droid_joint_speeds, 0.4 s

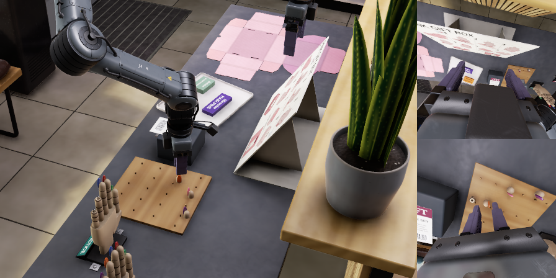R joints 43 54 -87 93 -53 -28 -92, 354 -312 69, 1 0 -100, 52 -86 0, 27. L joints 44 -20 -25 66 10 -114 22, 575 -54 377, 0 0 -100, 0 -100 0, 94. Torso joints 629. Base. Camera 821 -1441 1163, -25 73 -63, 94 35 3

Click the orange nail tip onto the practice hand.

[-0.10, -0.15, -0.06, -0.30, 0.22, 0.04, -0.20, 0.71, 0.00, 0.00, 0.00, 0.00, 0.00, 0.00, 0.00, 0.00, 0.000, 0.000, 0.000, 0.000]
